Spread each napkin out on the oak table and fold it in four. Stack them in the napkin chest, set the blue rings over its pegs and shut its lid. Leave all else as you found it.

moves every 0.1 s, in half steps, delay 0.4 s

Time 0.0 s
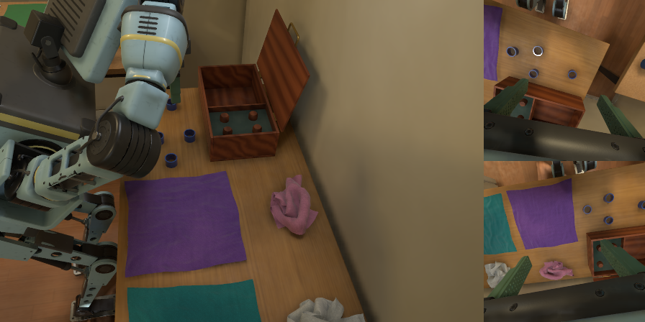C548 R469643427500600501474499597110e458626361 L439663511501600500473500596110e396639566

hold
B499499500
B497495499
B493489498
B490483497
B487479496
B484475495
B482472494
B480469494
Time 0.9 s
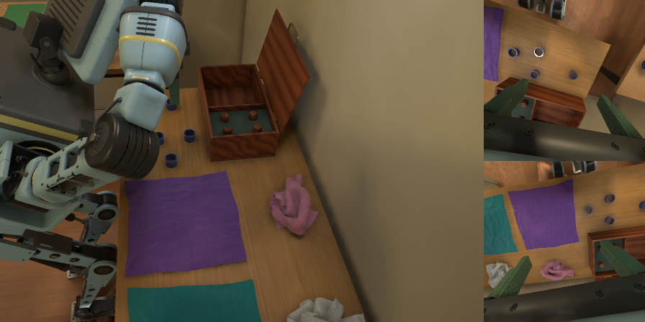C548 R468643423500600501474499597110e457626356 L438663507501600500474501597110e395639561

B478466494
B478465493
B478465493
B477465493
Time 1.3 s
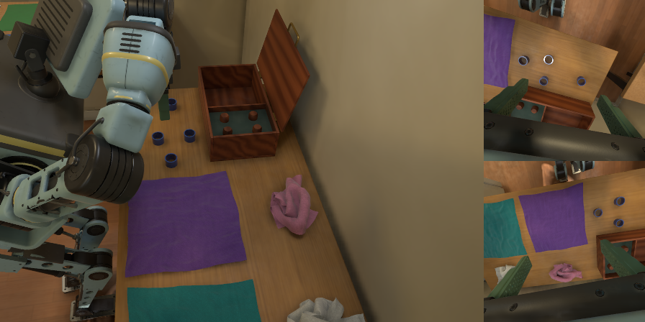C548 R463643406500600501476499597110e451626340 L435663490501600500476500597110e393639547

B478466494
B479467494
B481470494
B483473495
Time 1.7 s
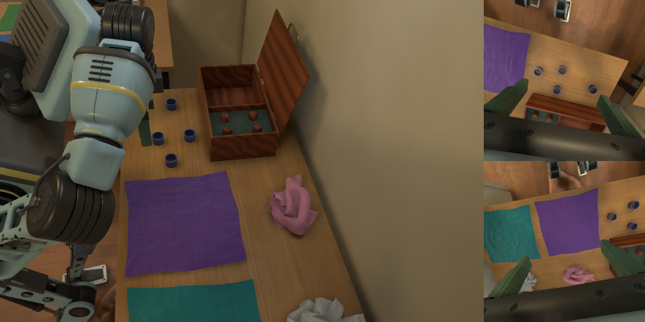C548 R458643388500600501478499597110e443626320 L431663473501600500477500597110e390639528

B486477496
B489482496
B492487497
B495492498
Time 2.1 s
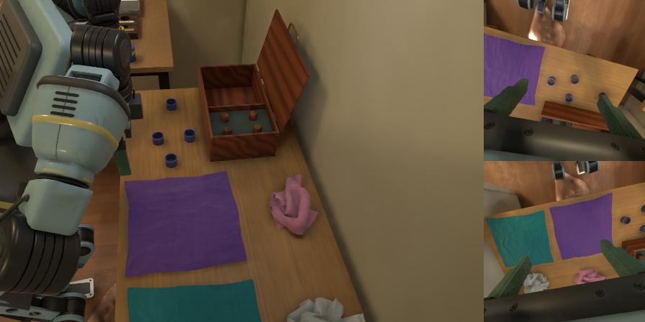C548 R452643370500600501480499598110e436626304 L426663455501600500479500598110e386639512

hold
hold
hold
R514504503500508500460 L516502499500508500460
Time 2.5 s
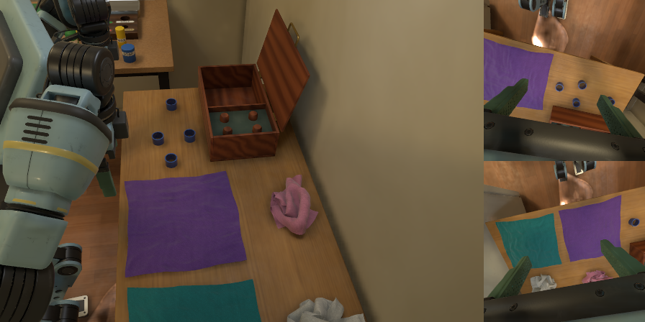C548 R449643361500600501481499598110e433626296 L424663446501600500480500598110e385639505

R526510503500516500460 L532502493502516502460
R538516504500522500460 L548504490502522502460
R546520506500526500460 L556508491502526502460
R548524508500528500461 L558512491502528502462
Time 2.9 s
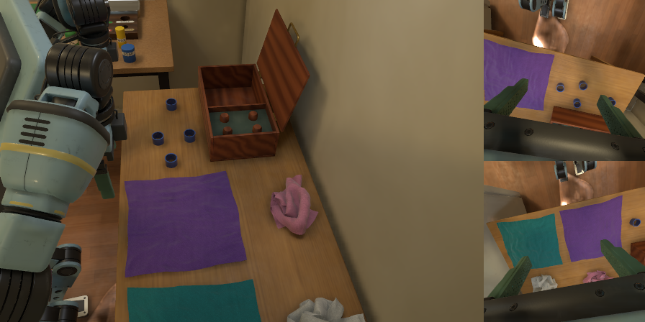C548 R450643361500600501483499599108e433626296 L425663446501600500483500599107e386639505

R550528508500530500500 L560516491502530502500
R550532508500532500500e509506512 L560518491500532502500e537508474
R548532508500532498500 L558520491500532502500
R546534508500530498500 L556522493502530502500
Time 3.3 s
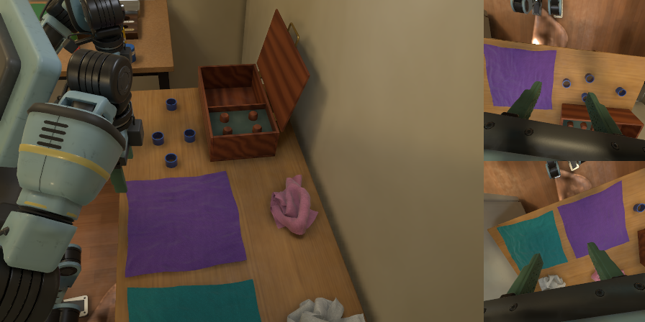C548 R458647362500600501499499600057e436628298 L435664445499600501499499600056e395641499

R546538508500530500500 L554526492502532502500
R546542508500532500500 L554530492502532502500
R542542508500530498500 L552532494502530500500
R540544506500530498500 L550532494502530500500e523508475
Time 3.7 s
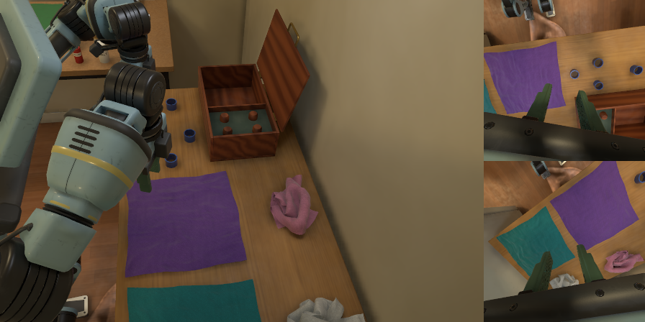C548 R468654364500600501523499597040e438630301 L448668442497600502523498597040e404643493

R540544508500532500500 L548534496502532502500e517494473
R540548508500532500500 L546536496502532502500e519502475
R540550508500530498500 L546538496502532502500e525516475
R538552508500530500500 L544542498502530502500e525522477
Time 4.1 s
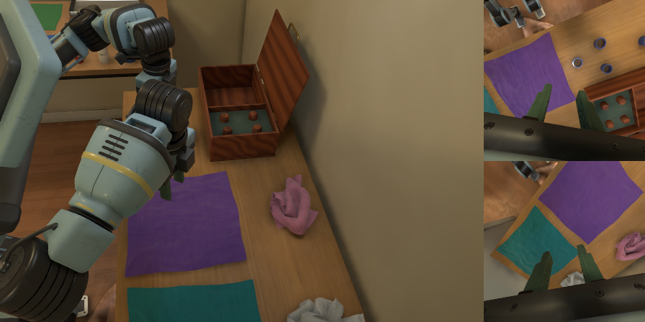C548 R479664366500600501548499587040e442634304 L462676441496600505548497588040e411647487

R536552508500530500500 L544542498502530502500
R536554506500530500500 L542542500502532502500
R536554506500530498500 L540544502502532502500
R534556508500532498500e511518517 L538546502502530500500
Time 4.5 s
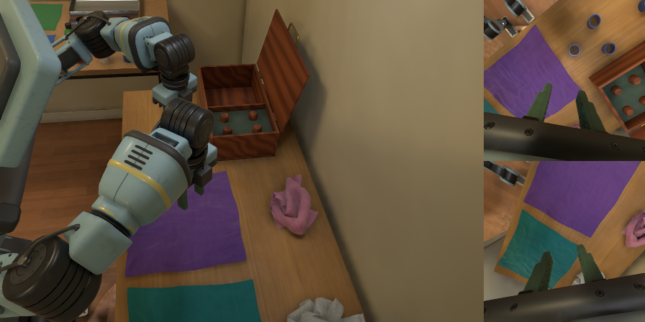C548 R487674367500600500566500575040e445638307 L471683440495600508566498575040e416649481

R532558509500532500500 L536546502500532500500
R532558507500530500500 L536548504500532502500
R532558507500530500500 L536548504502530502500
R530558507500532500500 L532548503502530502500
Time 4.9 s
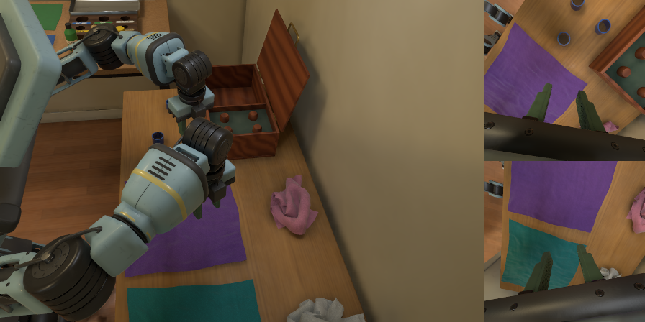C548 R495686369500600500582500557040e448644310 L480693440495599510582498557040e421655476

R528560507500530498500 L530548505502530502500e515522481
R528562507500522498500 L530550507502524500500e513520483
R528564507500516500500 L528554507502516500500e513524483
R526572509 L528562509500508500500
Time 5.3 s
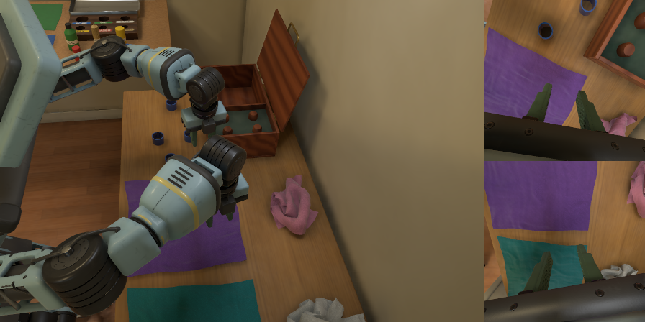C548 R503701370499600500595501533040e451650315 L489705441496599512594500533040e425661472

R524576507 L526568507
R520574505 L520566505
R516568505 L516562505
R514554505 L514550503
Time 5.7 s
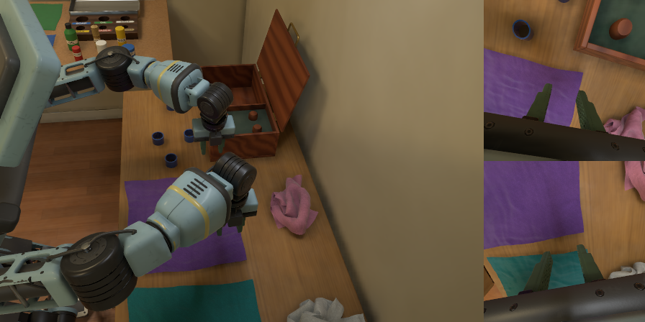C548 R509715372499600500598501520040e454658320 L495717443497599514598500520040e427667468

R510540504 L510538502
R504522502 L504520502
R502508500 L502506500
hold
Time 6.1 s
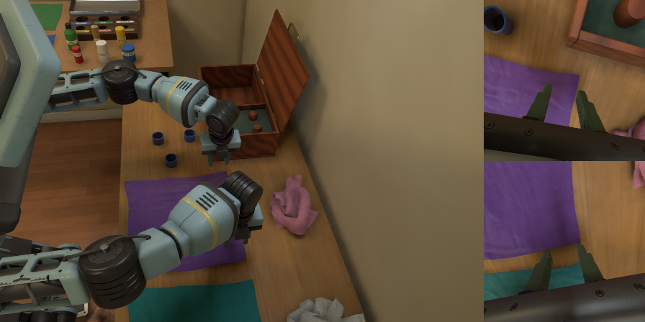C548 R513729373499600500598501520040e456667324 L499729444497599514598500520040e429675465

hold
R500498500
hold
hold
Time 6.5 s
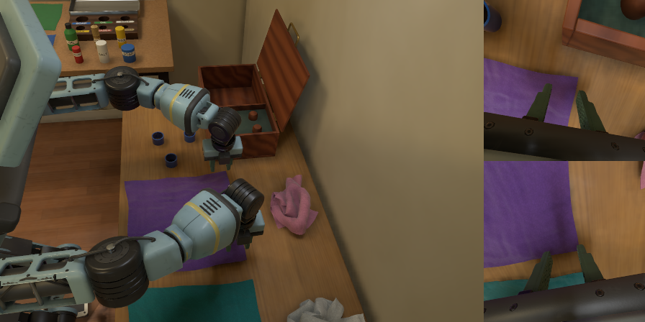C548 R514733373499600500598501520040e456669324 L500733444497599514598500520040e430676464

R500498498
hold
hold
hold
R498514498 L496512500
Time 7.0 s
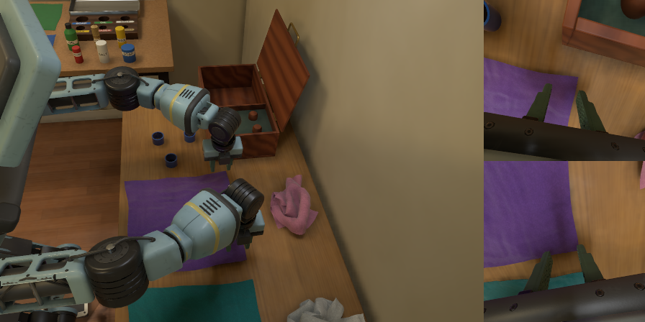C548 R514733373500600500598500520040e456669324 L500733444497599514598500520040e430676464

R496526496 L494526500
R494532496 L496532500
R496530498 L496530500
R496532496 L494530500
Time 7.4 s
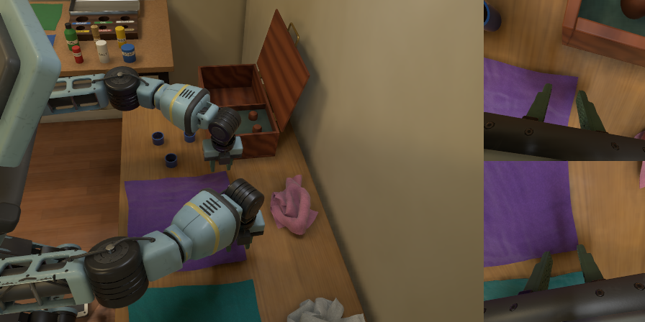C548 R514734373500600500598500520040e456669324 L500734444497599514598500520040e430677464

R496530496 L494528502
R498516498 L498516500
hold
hold
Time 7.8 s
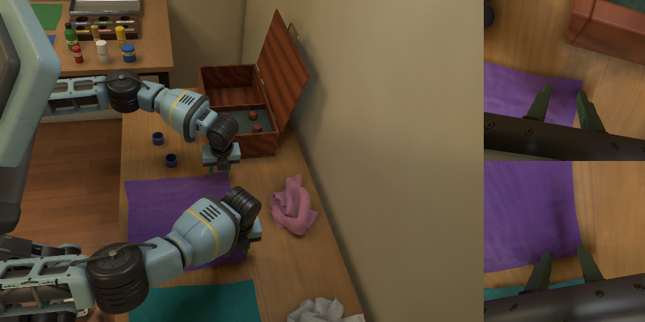C548 R513741372499600500598501520040e457672322 L498741444497599514598500520040e429681465

hold
hold
hold
R500502500
hold
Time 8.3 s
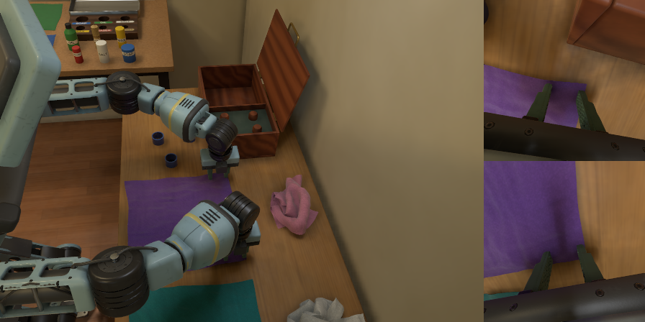C548 R513743372500600500598500520040e457673322 L498743444497599514598500520040e429682466

R500502500
hold
hold
R500504500 L500502500
R500506500 L500506500
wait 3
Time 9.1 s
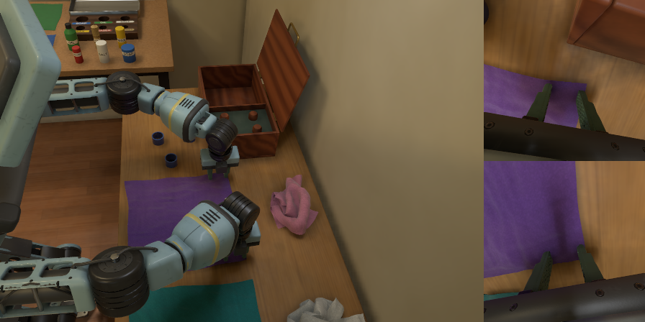C548 R513743372500600500598500520040e457674322 L498743444497599514598500520040e429682466

R500502500 L500502500
R500506500 L500506500
hold
hold
R500508500 L500506500
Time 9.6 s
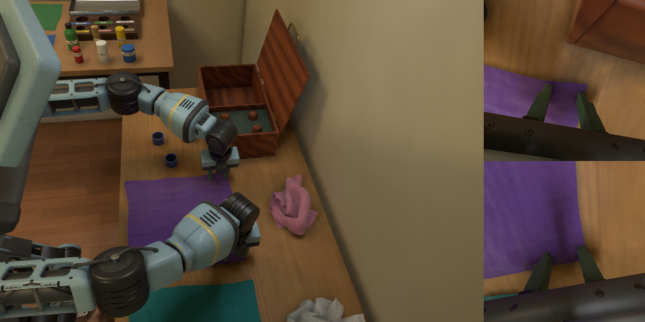C548 R513744372500600500598500520040e457674322 L498744444497599514598500520040e429682466

R500510500 L500508500
L500510500
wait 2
R500508500500500500497 L500508500500502502497
R500506500 L500506500
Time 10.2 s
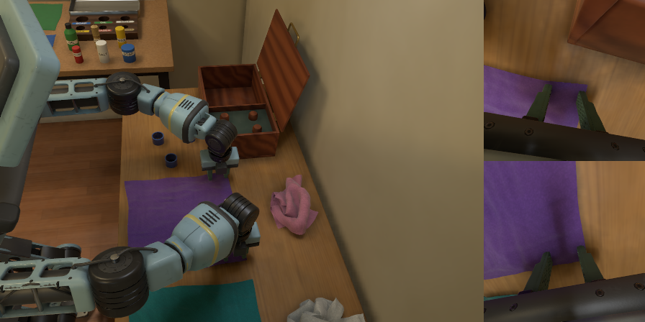C548 R513744372500600500598500520040e457674322 L498744444498599514598499520040e429682466

R500506500500500502500 L500506500500500502497
R500506500500500502497
L498506500500500502497
R500506500500500500497
L498506502500500500497
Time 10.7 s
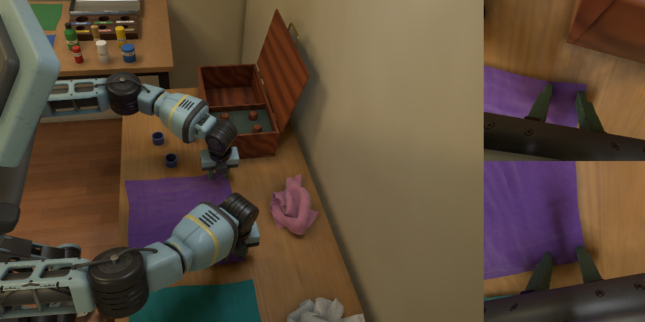C548 R513744372500600500598500520037e457674322 L498744444498599514598500520034e429682466

R500506500500500502497
L500506500500500502497
R500506500500500500497
L500506500500500502497
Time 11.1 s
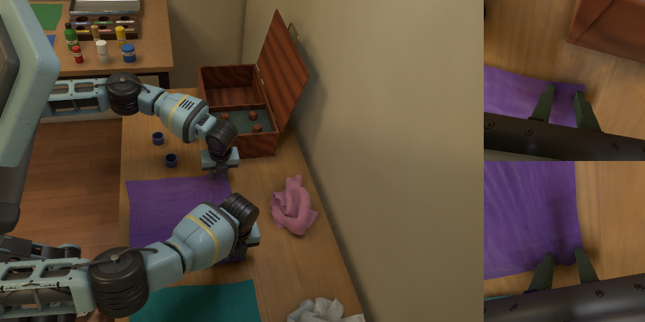C548 R513744372500600500598500520032e457674322 L498744444498599514598499520029e429682466

R498506500500500500497
L500506500500500500497
R500506498500500502497
L498506502500500502497
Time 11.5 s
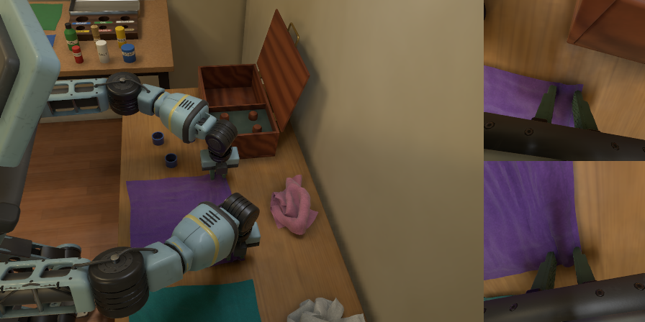C548 R513744372500600500598500520024e457674322 L498744444497599513598500520023e429682466

R500506500498500500497
L500506500502500502497
R500506500500500500497
L498506500500500500497
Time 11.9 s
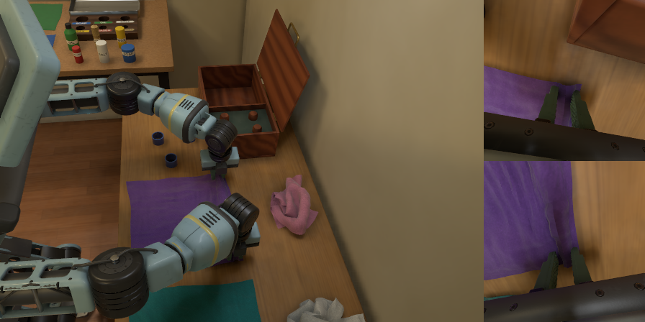C548 R513744372500600501598500520021e457674322 L498744444498599513598500520018e429682466

R500506500500500502497
L500506502500500502497
R500506498500500500497
L500506500500500500497
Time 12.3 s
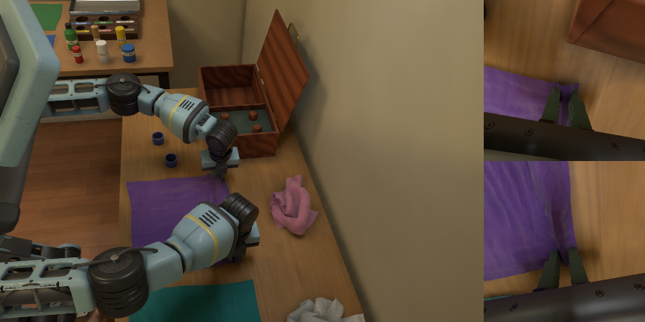C548 R513744372500600500598500520015e457674322 L498744444498599514598500520012e429682466

R500506500500500500497
hold
R500506500500500502497
R498504498 L498504502
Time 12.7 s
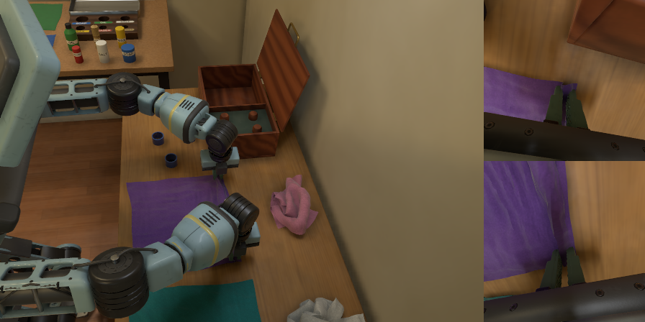C548 R513744372500600500598500520010e457674322 L498744444498599514598500520002e429682466

R494496498e500486498 L494496500
R490484498500500498500e501478488 L490484500500500500500
R486470497500500496500e497472476 L486470499500500496500
R482464495500500496507 L480462497500500494500
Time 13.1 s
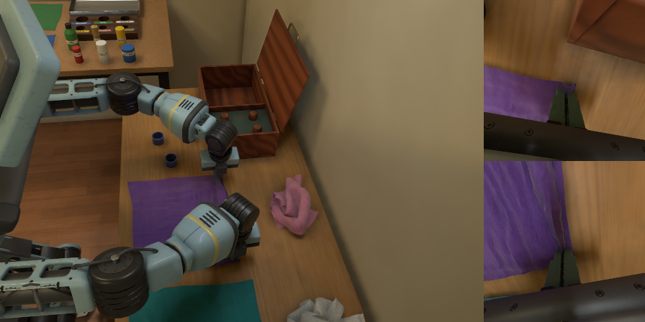C548 R513744372500600500598500520002e457674322 L498744444498599514598500520002e429682466

R476464495500500494500 L474462495500500494500
R472464495500500494500 L472464495498500496500e484474535
R470464493502500494500 L470464495498500494500e482470535
R468464493502500494500 L468466493498500494500
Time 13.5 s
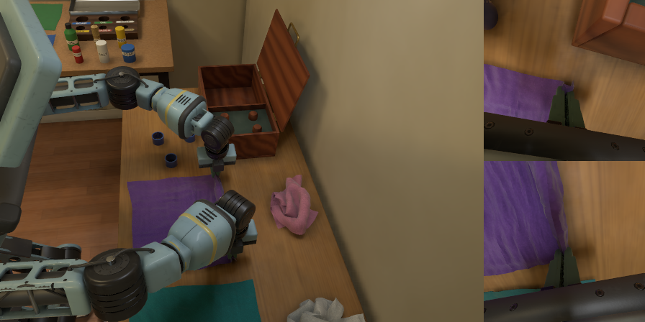C548 R509738371503600501598497520002e456668317 L494737443501599514598496520002e427679472

R468464493502500494500 L468466493498500494500
R468470493500500494500 L466468494500500494500
R468468495500500494500 L466468492500500492500
R466470494502500494500 L464472492498500494500
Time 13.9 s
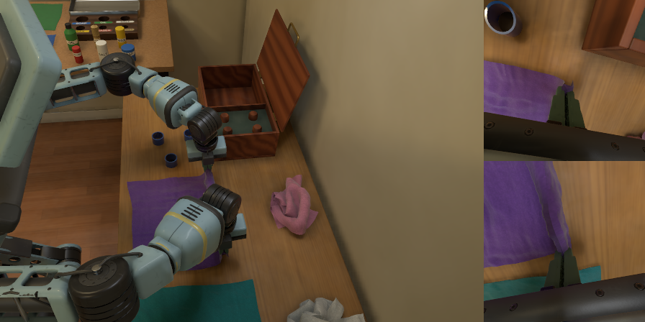C548 R503731370508600502598492520002e454660309 L488730442505599513598492520002e423673479

R462472492502500492500 L462472492498500494500
R460476490500500492500 L460474490498502492500
R460480490500500492500e483472477 L458480490498502490500
R458484492502500492500 L456484492498500490500e477486527
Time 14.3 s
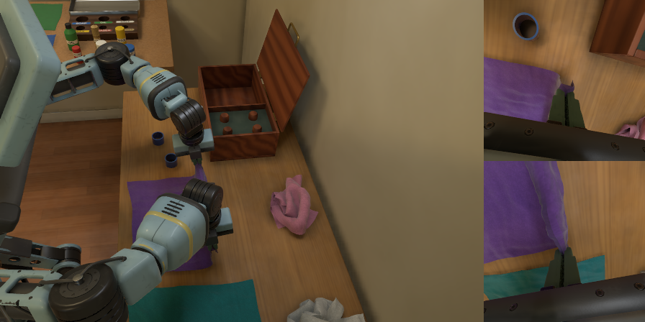C548 R495723369513599503597486520002e451654302 L480723440512599512597486520002e419670486

R458492492502500492500 L456494492498500492500e479486523
R458502490502500492500e491502472 L456504490498500492500e483496521
R458512492502500492500e497518470 L456512490500500492500
R458516492502500492500 L456516492500500492500
